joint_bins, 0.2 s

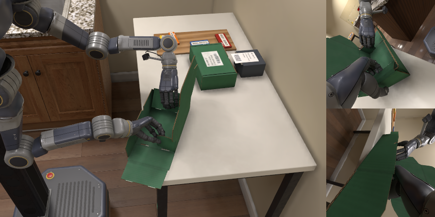R joints 8 -2 -9 104 23 -45 -88, 530 -169 42, 71 -33 -63, 44 90 4, 0, tips 10 40 124, 22 52 126, 4 52 124, -13 52 122, -28 49 109. L joints 2 57 -24 40 58 -87 -100, 598 31 47, 19 -8 -98, 34 94 -1, 52, tips 15 -13 124, 21 -80 126, 4 -80 125, -12 -81 122, -28 -84 109. Torso joints 655. Base. Camera 456 -930 973, 9 70 -71, 99 -12 0

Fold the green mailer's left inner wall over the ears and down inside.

128 128 128 128 128 128 128 0 128 128 128 128 129 128 128 128 128 128 128 128 128 128 128 128 128 128 128 128 128 128 126 128 125 128 128 128 127 128 131 128 128 131 128 128 131 128 128 128 128 128
